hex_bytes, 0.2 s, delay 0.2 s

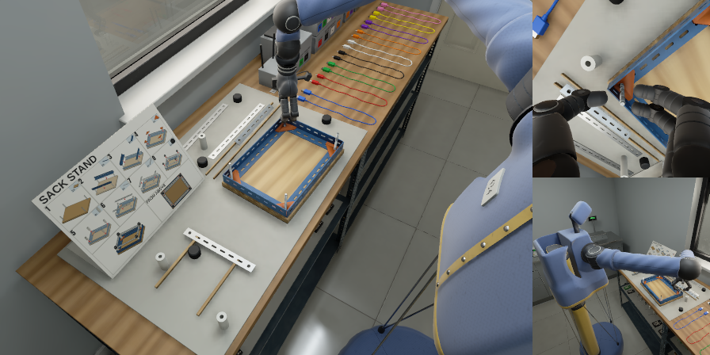R 51 893 1037, -1 100 0, 17 0 -98, 37, tips 0 -32 159, 15 27 160, -15 27 161. Base. Camera 987, -2 77 64, 100 2 0

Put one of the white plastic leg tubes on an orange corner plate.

8F26FB7AF79680F58FCC18007EB8058007F07F68007F07F6800800800
